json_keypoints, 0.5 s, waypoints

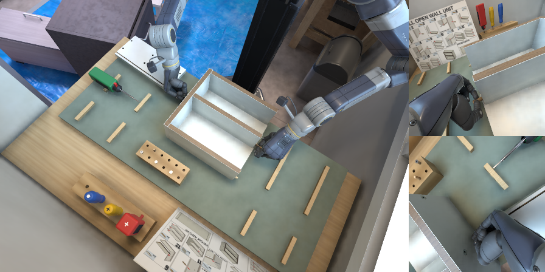R 446 -65 70, 0 87 -50, 33 -47 -82, 0, tips 21 44 80, 17 48 124, 6 43 74, -10 40 67, -22 39 60. L 449 247 57, 2 -34 -94, -100 -3 -1, 0, tips 17 -36 106, 19 -54 108, 6 -45 63, -10 -43 57, -22 -41 52. Base. Camera 800 183 840, -33 -14 -93, -55 83 7
{"right": {"points": [445.7, -168.9, 129.9, 442.3, -60.2, 78.2, 448.9, -69.6, 61.8], "thumb": [20.9, 44.2, 80.3], "index": [17.2, 47.6, 124.4], "middle": [6.3, 43.4, 74.2], "ring": [-10.2, 39.9, 66.6], "little": [-22.3, 38.6, 60.0]}, "left": {"points": [446.7, 287.5, 169.6, 438.9, 246.2, 56.7, 458.9, 246.9, 56.9], "thumb": [17.1, -36.5, 105.8], "index": [18.9, -53.5, 107.7], "middle": [6.5, -45.1, 63.0], "ring": [-9.7, -43.4, 56.5], "little": [-22.1, -41.4, 51.6]}, "base": [0.0, 0.0, 0.000]}

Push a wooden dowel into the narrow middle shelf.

{"right": {"points": [445.6, -169.1, 129.9, 442.2, -60.4, 78.2, 448.8, -69.8, 61.8], "thumb": [20.9, 44.4, 80.7], "index": [16.9, 47.6, 124.4], "middle": [6.3, 43.4, 74.1], "ring": [-10.2, 39.9, 66.5], "little": [-22.6, 38.6, 59.9]}, "left": {"points": [441.8, 284.5, 168.9, 436.6, 241.9, 56.4, 456.7, 244.1, 56.5], "thumb": [18.6, -41.7, 103.9], "index": [20.4, -45.6, 102.9], "middle": [6.5, -45.3, 62.7], "ring": [-9.8, -43.1, 56.6], "little": [-21.8, -41.4, 51.6]}, "base": [0.1, -0.2, 0.000]}
